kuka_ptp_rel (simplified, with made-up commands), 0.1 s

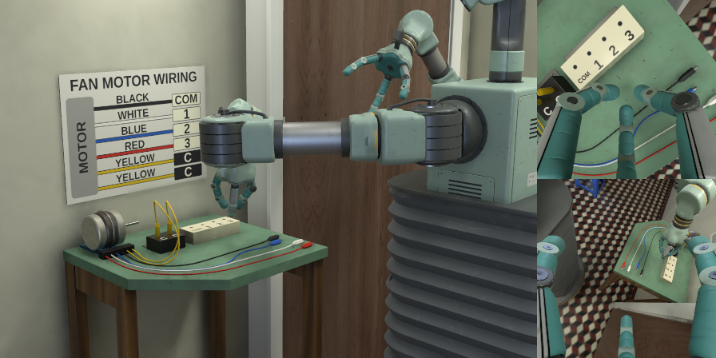R joints 78 36 -32 115 -99 109 -130, 391 -70 354, -6 77 -63, 100 4 -5, 142, tips 0 -82 147, 71 41 147, -71 41 147. L joints 88 47 -89 102 -127 81 -68, 584 212 96, 36 -18 -91, -23 -97 11, 21, tips 0 18 146, 16 -9 146, -16 -9 147. Torso joints 324. Base. Camera -655 1325 534, 69 -69 -22, -71 -71 0

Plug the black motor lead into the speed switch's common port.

L: PTP_REL {A1 -0.92, A2 -0.62, A3 0.92, A4 -0.94, A5 2.81, A6 0.49, A7 0.48}
L: GRIP(20.7)
